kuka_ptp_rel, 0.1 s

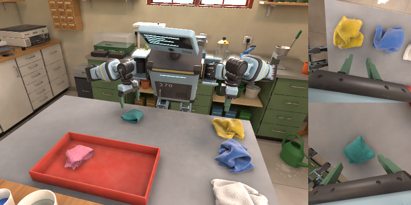R joints 121 51 -66 122 100 -104 12, 439 -209 917, 3 9 -100, 86 -50 -2, 105. L joints 152 57 -94 104 -70 105 -45, 482 311 994, -1 1 -100, 100 -7 -1, 40. Torso joints 286. Base. Camera 1348 124 1476, -85 -18 -50, -22 98 2

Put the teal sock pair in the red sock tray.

R: PTP_REL {A1 0.92, A2 -0.61, A3 -1.84, A4 -0.01, A5 -0.30, A6 0.29, A7 -2.91}
R: GRIP(108.0)
L: PTP_REL {A1 -0.05, A2 0.00, A3 -0.03, A4 0.01, A5 -0.03, A6 -0.05, A7 -0.01}
